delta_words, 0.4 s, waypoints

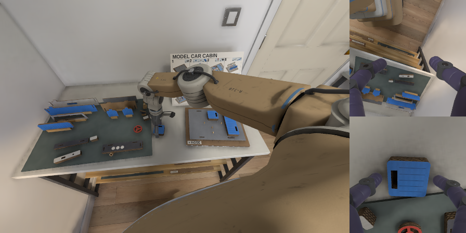R -84 626 410, 0 100 0, -7 0 -100, 72, tips 0 -44 146, 0 44 147. L -339 147 -92, -1 100 0, -87 -1 -49, 60, tips 0 39 146, 0 -38 146. Base. Head -31 52. Camera 649, 0 78 62, 100 0 0

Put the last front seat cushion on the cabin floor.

R down 4 away 1 tipaway 0 open 1t500500500i500500500 L right 0 tipaway 0 open 1t500500500i500500500
